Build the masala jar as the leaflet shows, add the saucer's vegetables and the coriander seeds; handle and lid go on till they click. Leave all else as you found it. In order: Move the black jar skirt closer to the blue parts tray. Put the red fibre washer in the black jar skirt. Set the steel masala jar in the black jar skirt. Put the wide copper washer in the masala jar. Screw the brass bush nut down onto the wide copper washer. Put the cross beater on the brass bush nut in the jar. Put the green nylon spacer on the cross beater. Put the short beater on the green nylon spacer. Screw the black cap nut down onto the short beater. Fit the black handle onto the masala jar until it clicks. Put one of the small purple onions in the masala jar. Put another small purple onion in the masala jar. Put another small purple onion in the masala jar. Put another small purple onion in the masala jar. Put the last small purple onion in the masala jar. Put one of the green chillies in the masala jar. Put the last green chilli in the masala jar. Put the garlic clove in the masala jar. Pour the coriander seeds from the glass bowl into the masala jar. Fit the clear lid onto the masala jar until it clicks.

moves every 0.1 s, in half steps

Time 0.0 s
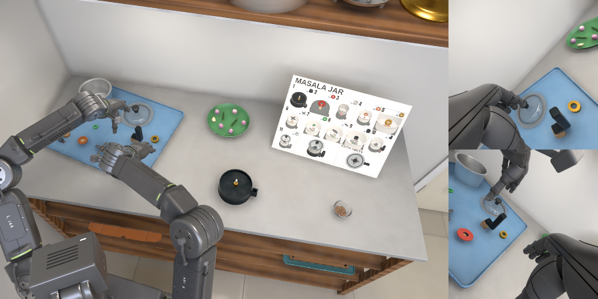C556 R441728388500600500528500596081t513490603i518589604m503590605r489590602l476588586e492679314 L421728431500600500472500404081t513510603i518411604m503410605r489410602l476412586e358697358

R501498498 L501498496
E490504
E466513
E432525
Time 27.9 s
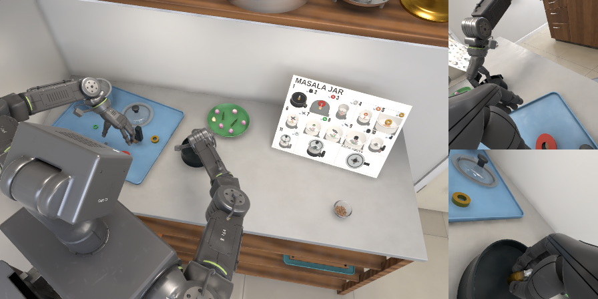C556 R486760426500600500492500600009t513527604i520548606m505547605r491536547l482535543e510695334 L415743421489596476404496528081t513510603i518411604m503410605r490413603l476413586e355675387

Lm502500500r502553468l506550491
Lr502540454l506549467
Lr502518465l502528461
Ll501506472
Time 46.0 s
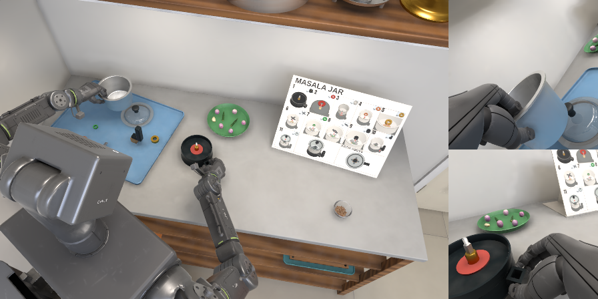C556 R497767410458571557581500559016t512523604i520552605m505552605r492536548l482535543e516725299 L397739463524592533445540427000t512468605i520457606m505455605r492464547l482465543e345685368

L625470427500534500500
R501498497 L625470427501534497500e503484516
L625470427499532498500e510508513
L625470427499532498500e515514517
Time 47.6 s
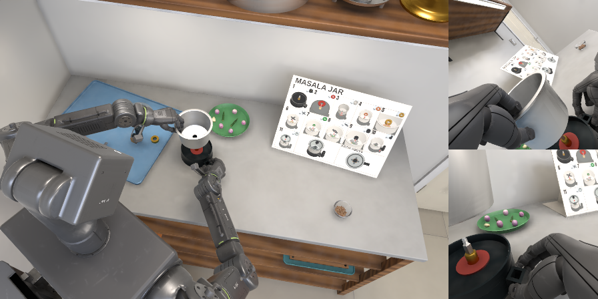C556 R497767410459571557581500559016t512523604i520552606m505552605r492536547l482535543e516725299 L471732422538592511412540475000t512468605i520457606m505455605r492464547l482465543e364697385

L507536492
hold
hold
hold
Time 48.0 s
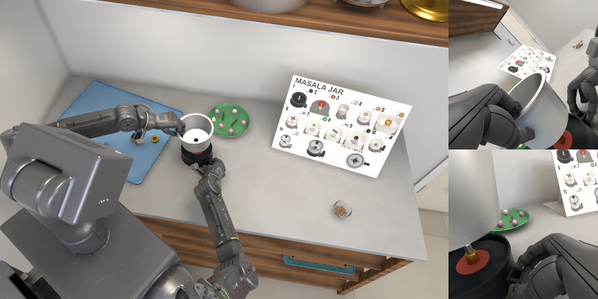C556 R497767410459571557581500559016t512523604i520552606m505552605r492536547l482535543e516725299 L471735422538592511412540476000t512468605i520457606m505455605r492464547l482465543e365699384

hold
L501520502
L500542504
L499558503
L498558501
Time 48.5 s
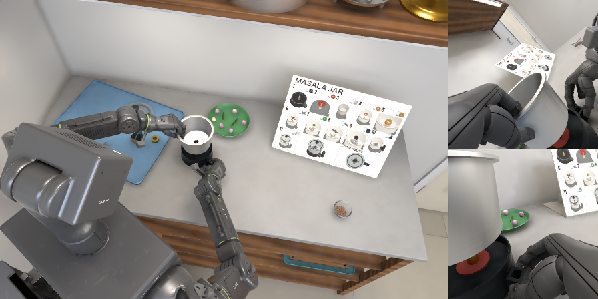C556 R497767410459571557581500559016t512523604i520552606m505552605r492536547l482535543e516725299 L472740423539592511412540476000t512468605i520457606m505455605r492464547l482465543e366701383

L499540498
hold
hold
hold
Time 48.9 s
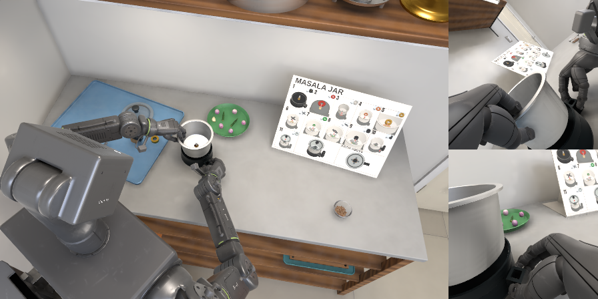C556 R497767410459571557581500559016t512523604i520552606m505552605r492536547l482535543e516725299 L471745423539592511412540476000t512468605i520457606m505455605r492464547l482465543e367702383

hold
hold
L501508497
L501520497t504486495r500499499
L501528497
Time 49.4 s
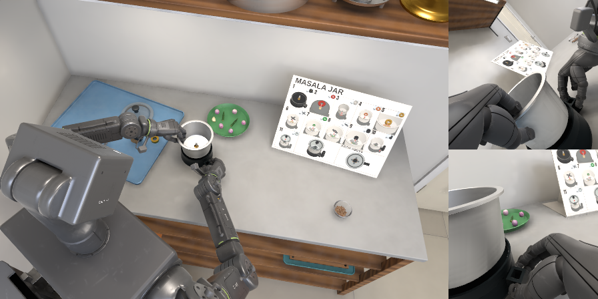C556 R497767410459571557581500559016t512523604i520552606m505552605r492536547l482535543e516725299 L471746423538592511412540476000t512468605i520457606m505455605r492464547l482465543e368703383

Rt502518495i499491497m499491496 L499530498
L501520497
hold
L500502496
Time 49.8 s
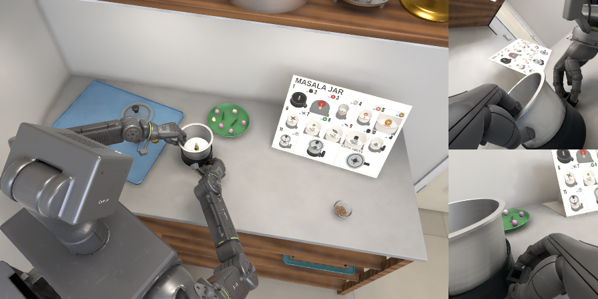C556 R497767410458571557581500559016t512523605i520552606m504552605r492536547l482535543e516725299 L472751423539592511412540476000t513468605i520457606m505455605r492464547l482465542e369704382

hold
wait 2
Lt501493498i499503499m500502499
Lt500501500i500501500m500501500
Li500499500m500499500
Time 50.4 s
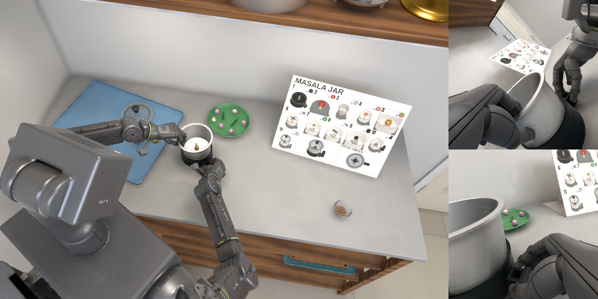C556 R497767410458571557581500559016t513523605i520552606m504552605r492536547l482535543e516725299 L471751423539592511412540476001t512469605i520457606m505455605r492464547l482465542e368704382

Lt500501500i500498500m500498500
Lt500501500i500497500m500497500
Lt501502500i501494501m500496500
Lt501508499i501486499m500492500r500501503l500501503
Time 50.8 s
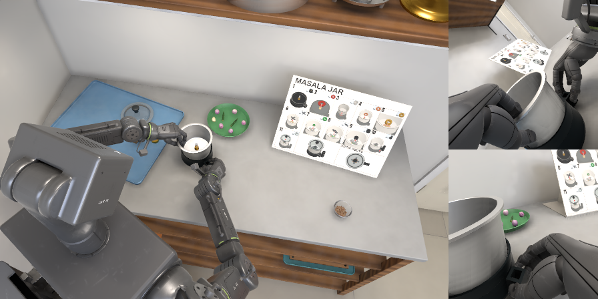C556 R497767410458571557581500559016t513523605i520552606m504552605r492536547l482535543e516725299 L471751423539592511412540476005t512472605i520457606m505452605r492464547l482465542e368704382

Lt501514499i501482498m500487500
Lt500512499i499481498m500488500r500502506l501502505
Lt500506500i499489499r500501505l500501502
L501500497i500497501m500496500r499500505
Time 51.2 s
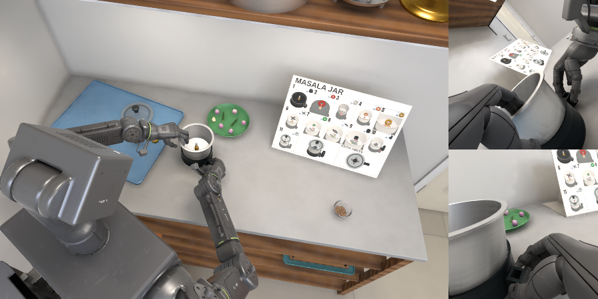C556 R497767410458571557581500559016t513524605i520552606m504552605r492536547l482535543e516725299 L471751423539592511412540476033t513484604i520437605m505439605r492466552l482467547e368704382

Lr500501504l500500501
L501488497r500500505
Ri498490496m500492496 L501466497r500501505
L499434498l500500501
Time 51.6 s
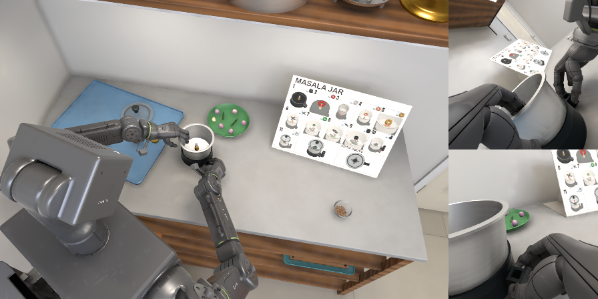C556 R497767410458571557581500559016t512523605i520552606m504552605r492536547l482535543e516725299 L471750423539592511412540476033t513484604i520438606m505438605r492466557l482467548e368704382

L490400498r500500499l500500501
L460400503500500504500l500500501
L414434509498500510500r500500498l501500501e433392513
L383474514496502515500r500500499e428366511
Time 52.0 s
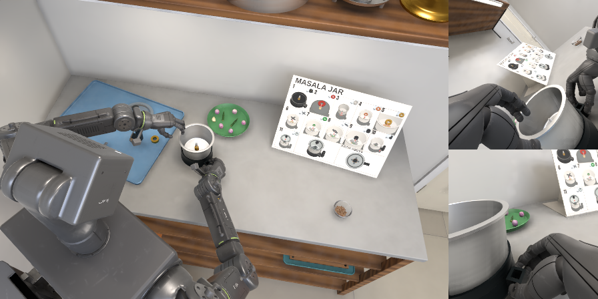C556 R497767410458571557581500559016t512523605i520552605m505552605r492536547l482535543e516725299 L466736424537592511411538476033t513484604i520438606m505438605r492466556l482467549e362694384

L375500516494502516500r500500499l500500501
L381512515496502515500l500500501
L398514514495500513500
L419512511498500510500
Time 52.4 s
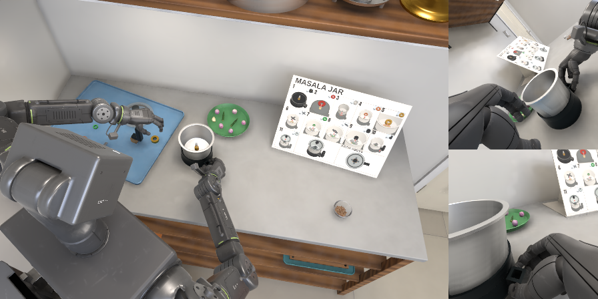C556 R497767410458571557581500559016t512524605i520552605m505552605r492536547l482535543e517725299 L446737426530595508408531475033t513484604i520438606m505438605r492466556l482467550e353672386

L435510508498500510500
L442510507
L442508507500500509500
L442508507499500507500
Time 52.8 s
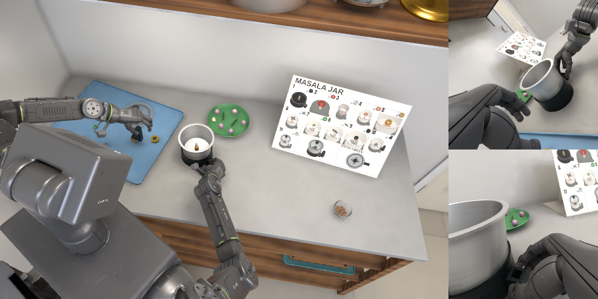C556 R497767410458571557581500559016t513524605i520552605m505552605r492536547l482535543e517725299 L436739428526596507407527475033t513484604i520438606m505438605r492466556l482467550e349671381

L425512508498500510500
L394518513498500514500
L363524519497500517500e474554428
L344526521496500520500e481560430
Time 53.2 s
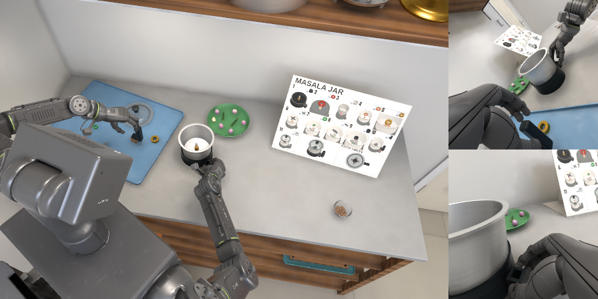C556 R497767410458571557581500559016t513523605i520552605m505552605r492536547l482535543e517725299 L421741431520598506405521475033t513483604i520438606m505438605r492466556l482467550e345678372

L336528522494500520500e487546442
L334530521494500520500e491526462
L336528522494500520500
L336528522494502520500
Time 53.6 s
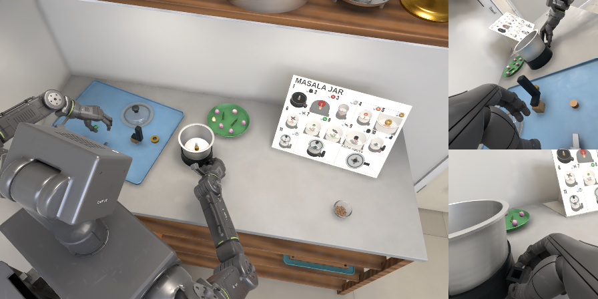C556 R497767410458571557581500559016t512523605i520552605m505552605r492536547l482535543e517725299 L395746434510599503404510475033t513483604i520438606m505438605r492466556l482467550e343684364

L355536520496502520500
L386554515496500515500
L427554509499500512500
L460540503499500507500
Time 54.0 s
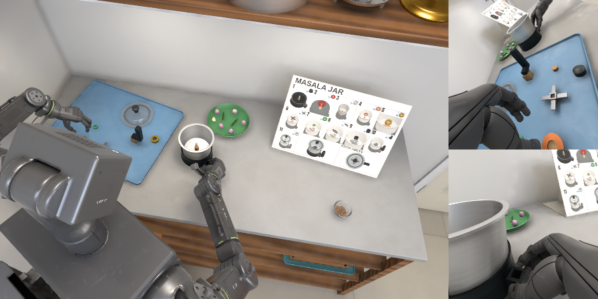C556 R497767410458571557581500559016t512523605i520552605m505552605r492536547l482535543e517725299 L375754437502600500403502475033t513483604i520438606m505438605r492466556l482467550e344686365

Le504498514
hold
hold
L501498497
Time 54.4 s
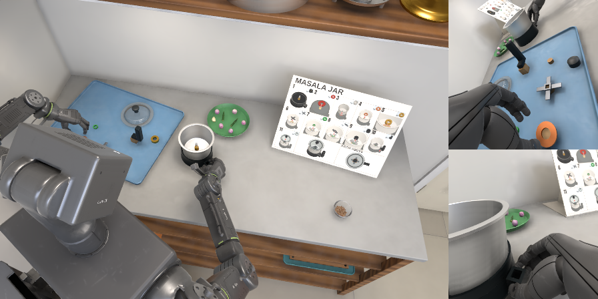C556 R497767410458571557581500559016t513523605i520552605m505552605r492536547l482535543e517725299 L373756438500600500403500475033t513483604i520438606m505438605r492466556l482467550e344686366

hold
L502508495t500505500i500495500m500495500
L501528493t500506500i500494500m500494500
L501542493
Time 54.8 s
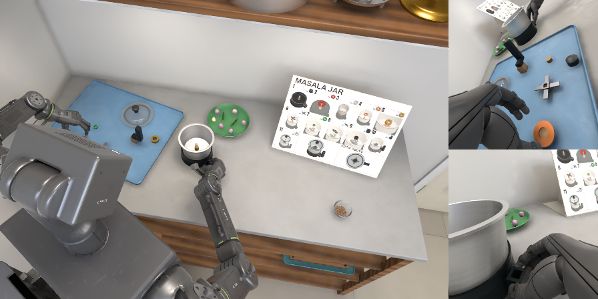C556 R497767410458571557581500559016t513523605i520552605m505552605r492536547l482535543e517725299 L373759437500600500403500475042t513488604i520433606m505433605r492466556l482467550e344686366

L500548496
L500544496
L500538496
L500528496
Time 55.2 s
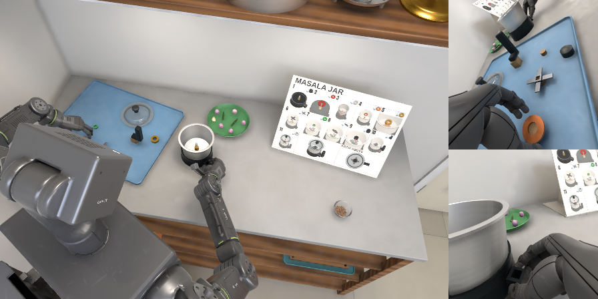C556 R497767410458571557581500559016t512523605i520552605m505552605r492536547l482535543e517725299 L373765437500600500403500475045t513489604i520432606m505432605r492466556l482467550e347690367

hold
L501506497
hold
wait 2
Lt500496500i500503500m500503500
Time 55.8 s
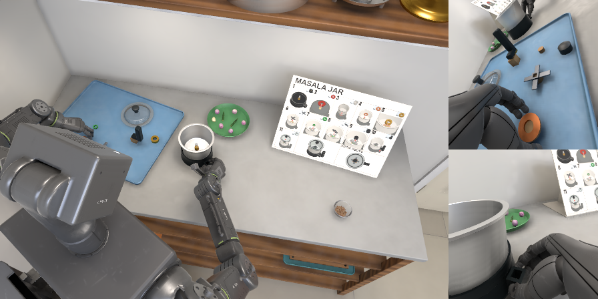C556 R497767410458571557581500559016t513523605i520552605m505552605r492536547l482535543e517725299 L373768437500600500403500475045t513489604i520432606m505432605r492466556l482467550e348692367

L501498497t500494500i500505500m500505500
Li500505500m500505500
Lt500495500i500506500m500505500
Lt500496500i500506500m500505500
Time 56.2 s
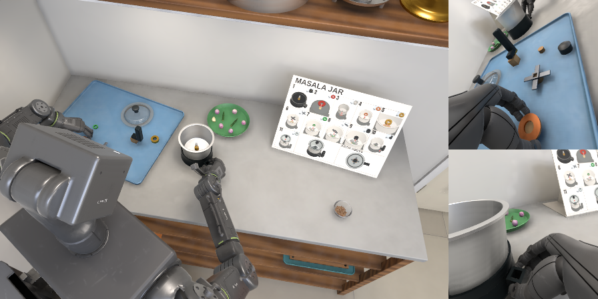C556 R497767410458571557581500559016t512523605i520552605m505552605r492536547l482535543e517725299 L373768437500600500403500475035t513484605i520437606m505437605r492466556l482467550e348692367

Lt500501500i500501500m500505500
Lt500499500i499502500m500501500
Lt500494499i499504499m500501499r500500499
Lt501488498i499506499m500503499r500500498l500500498
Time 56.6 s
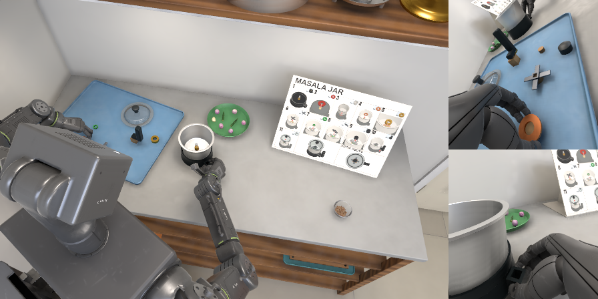C556 R497767410458571557581500559016t512523605i520552605m505552605r492536547l482535543e517725299 L373768437500600500403500475034t513485605i520438606m505439606r492466556l482467550e348692367

Lt501485497i499507498m500505498r500500497
Ll501500498
Li499508498m500506498r500500498l501499498
Rt502518494m500493498 L500496496r500500498
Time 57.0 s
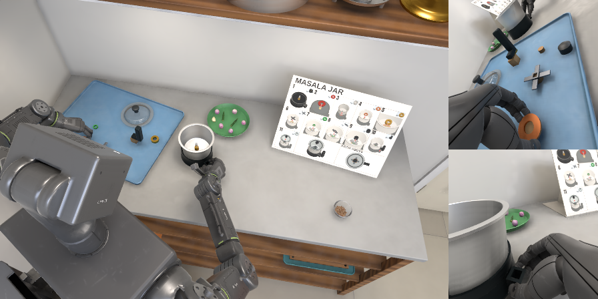C556 R497767410458571557581500559016t512523605i520552605m505552605r492536547l482535543e517725299 L373768437500600500403500475032t513483604i520439605m505440605r492466553l482467548e348692367

L500480496m500505499r500500498l500500498
L501460497
L501432497r500500498l500500498
L503410497e473450488
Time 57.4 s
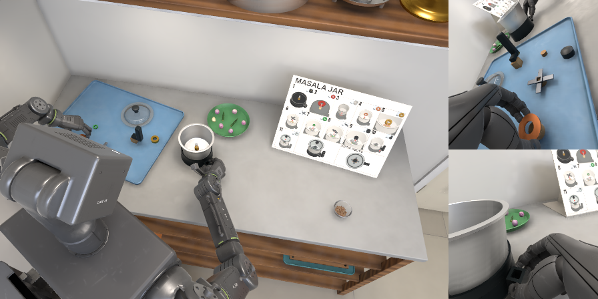C556 R497767410458571557581500559016t513524605i520552605m505552606r492536547l482535543e517725299 L373763437500600500403500475032t513483604i520439605m505440605r492466551l482466546e346689366

L519388493e472456482
L542380492r500499498l500499498e480478476
L583400488e492500484
L617432486
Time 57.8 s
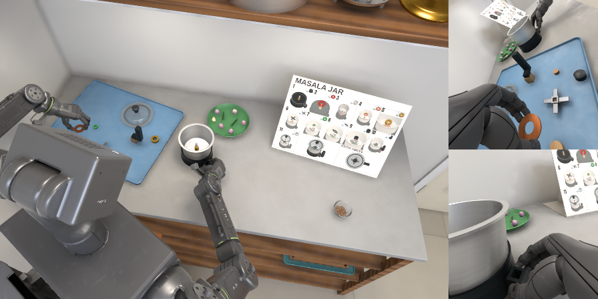C556 R497767410458571557581500559016t513524605i520552605m505552606r492536547l482535543e517725299 L378746436500600500403500475032t513483604i520439605m505440605r492466548l482465543e342685363

L642462483
L656480481r500499499
L661486481
L664488480501498497500e524458572
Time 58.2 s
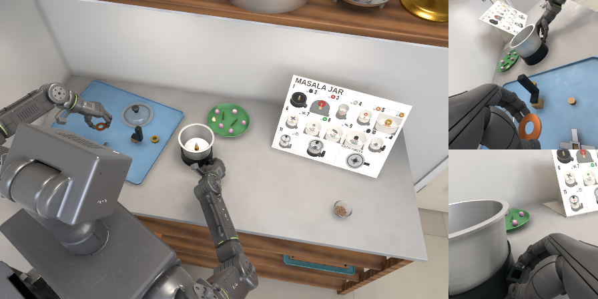C556 R497767410459571557581500559016t513524605i520552605m505552606r492536547l482535543e517725299 L402742434499600500403499475032t513483604i520439605m505440605r492465547l482465543e344683367

L664488480
Rt501518494m500492496 L665488477e554386618
L656488479e596324647
L647488481e636306647
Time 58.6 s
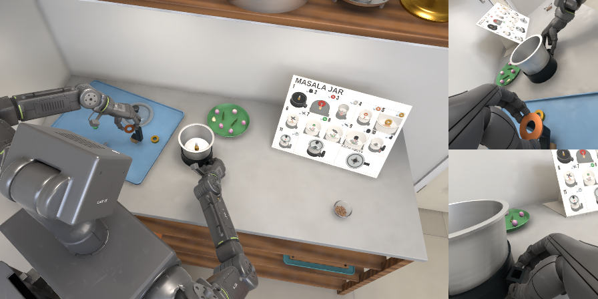C556 R497767410459571557581500559016t512524605i520552605m505552605r492536547l482535543e516725299 L428740432500600500403500475031t512483604i520439605m505441605r492465547l482465543e352667385

L647492479
L656492475
L664492473499500498500
L666492472e762394547
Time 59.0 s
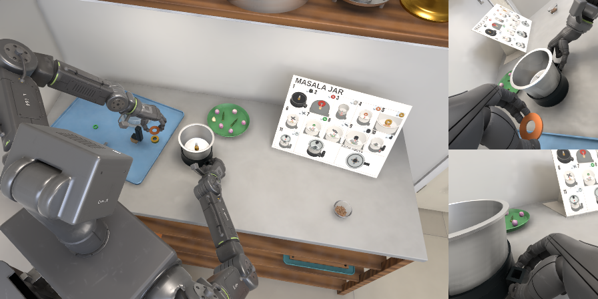C556 R497767410459571557581500559016t512524604i520552605m505552605r492536547l482535543e517725299 L448739430499600501404499474031t512483604i520439605m505441605r492465547l482465543e383640405

L651492475e722436519
L631494478e662472503
L612492484e606500500
L598500488e566522505
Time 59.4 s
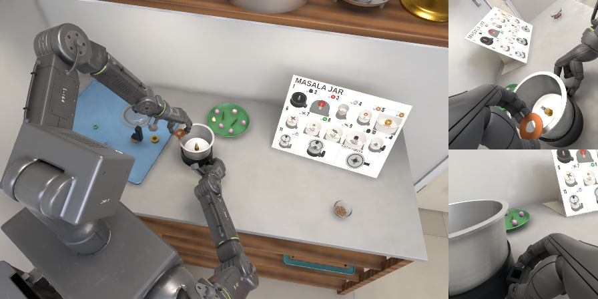C556 R497767410458571557581500559016t512523604i520552605m505552605r492536547l482535543e516725299 L473738427499600500403499474031t512483604i520439605m505441605r492465547l482465543e413631407

L585514489501500497500e543544511
L564524490498500496500e526550514
L539520493e514540511
hold
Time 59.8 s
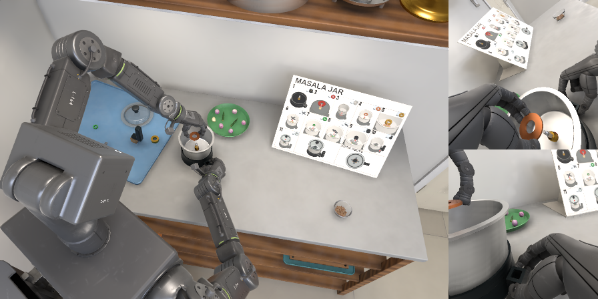C556 R497767410458571557581500559016t512523604i520552605m505552605r492536547l482535543e516725299 L484741426500600499403500474031t512483604i520439605m505441605r492465547l482465543e419637408

Lt501489498i500507499m500503499r499499499
Lt501491498i500506499m500502499
L501498497502500499500r500499500
hold
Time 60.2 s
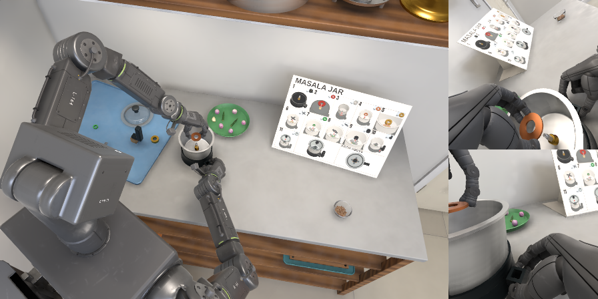C556 R497767410458571557581500559016t512524604i520552605m505552605r492536547l482535543e516725299 L485741426501600499404501474031t512483604i521439605m505440605r491464547l482465543e419638409

Lt502491499
hold
hold
L474466496501500502500
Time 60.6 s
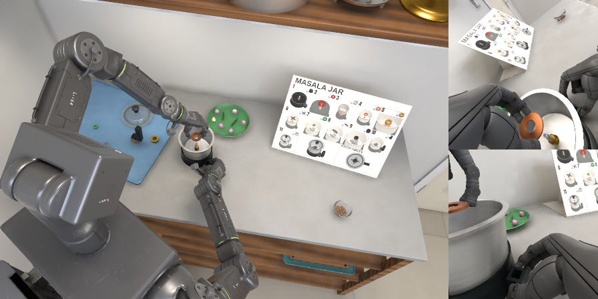C556 R497767410458571557581500559016t512524604i520552605m505552605r492536547l482535543e516725299 L485741426501600500404501474031t513483604i521439605m505440605r492464547l482465543e419638409

L443438495
L405418491
L382420484t501489498i499507499m500503499
L378430479t501488498m500504499
